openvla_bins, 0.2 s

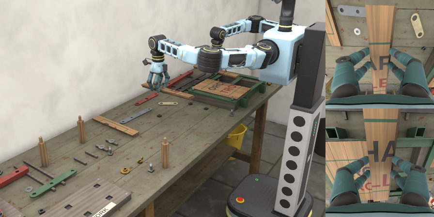R 311 -226 1987, 2 87 50, 60 -41 69, 44, tips 19 -28 130, 19 32 131, -19 32 131, -19 -28 131. L -20 -104 1648, 1 91 42, 59 -35 73, 36, tips 19 26 130, 19 -27 131, -19 -27 131, -19 26 130. Base. Camera 1593, -1 -91 -42

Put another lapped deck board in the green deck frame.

128 128 128 128 128 128 66 128 128 128 128 128 128 128 128 128 128 128 128 129 128 127 128 128 128 49 128 128 128 128 128 128 128 128 128 128 128 128 124 104 128
